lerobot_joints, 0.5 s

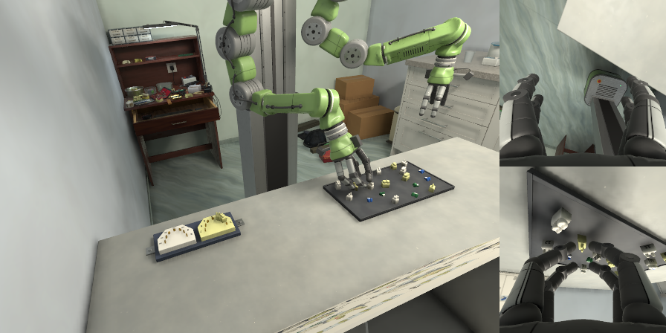R joints -10 -31 30 101 159 81 62, 461 -122 38, 51 13 -85, -24 97 0, 18, tips 18 -17 146, 18 17 146, -18 17 146, -18 -16 146. L joints 30 -30 77 60 53 -138 126, 399 381 122, 0 0 -100, 23 -97 0, 126, tips 18 74 147, 18 -74 147, -18 -74 147, -18 74 147. Torso joints 820. Base. Camera 843 -742 504, -73 47 -50, 57 81 -7
{"right_j1.pos": -9.7, "right_j2.pos": -30.8, "right_j3.pos": 30.1, "right_j4.pos": 101.1, "right_j5.pos": 159.3, "right_j6.pos": 81.2, "right_j7.pos": 62.1, "right_grip.pos": 14, "right_thumb_x.pos": 18.4, "right_thumb_y.pos": -17.3, "right_thumb_z.pos": 146.3, "right_index_x.pos": 18.4, "right_index_y.pos": 16.6, "right_index_z.pos": 146.3, "right_middle_x.pos": -18.4, "right_middle_y.pos": 17.0, "right_middle_z.pos": 146.2, "right_ring_x.pos": -18.4, "right_ring_y.pos": -16.4, "right_ring_z.pos": 146.2, "left_j1.pos": 29.8, "left_j2.pos": -29.6, "left_j3.pos": 77.3, "left_j4.pos": 60.4, "left_j5.pos": 52.6, "left_j6.pos": -138.3, "left_j7.pos": 126.1, "left_grip.pos": 100, "left_thumb_x.pos": 18.4, "left_thumb_y.pos": 74.0, "left_thumb_z.pos": 146.6, "left_index_x.pos": 18.4, "left_index_y.pos": -74.1, "left_index_z.pos": 146.5, "left_middle_x.pos": -18.4, "left_middle_y.pos": -74.1, "left_middle_z.pos": 146.5, "left_ring_x.pos": -18.4, "left_ring_y.pos": 74.1, "left_ring_z.pos": 146.5, "t1.pos": 819.7, "forward.pos": 0.0, "left.pos": 0.0, "turn_left.pos": 0.0}

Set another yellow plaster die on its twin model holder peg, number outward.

{"right_j1.pos": -9.9, "right_j2.pos": -30.7, "right_j3.pos": 29.6, "right_j4.pos": 100.8, "right_j5.pos": 159.2, "right_j6.pos": 80.4, "right_j7.pos": 63.1, "right_grip.pos": 8, "right_thumb_x.pos": 18.4, "right_thumb_y.pos": -13.3, "right_thumb_z.pos": 146.3, "right_index_x.pos": 18.4, "right_index_y.pos": 12.6, "right_index_z.pos": 146.3, "right_middle_x.pos": -18.4, "right_middle_y.pos": 13.0, "right_middle_z.pos": 146.2, "right_ring_x.pos": -18.4, "right_ring_y.pos": -12.4, "right_ring_z.pos": 146.2, "left_j1.pos": 29.8, "left_j2.pos": -29.6, "left_j3.pos": 77.3, "left_j4.pos": 60.4, "left_j5.pos": 52.6, "left_j6.pos": -138.3, "left_j7.pos": 126.1, "left_grip.pos": 100, "left_thumb_x.pos": 18.4, "left_thumb_y.pos": 74.0, "left_thumb_z.pos": 146.6, "left_index_x.pos": 18.4, "left_index_y.pos": -74.1, "left_index_z.pos": 146.5, "left_middle_x.pos": -18.4, "left_middle_y.pos": -74.1, "left_middle_z.pos": 146.5, "left_ring_x.pos": -18.4, "left_ring_y.pos": 74.1, "left_ring_z.pos": 146.5, "t1.pos": 819.7, "forward.pos": 0.1, "left.pos": 0.0, "turn_left.pos": 0.0}
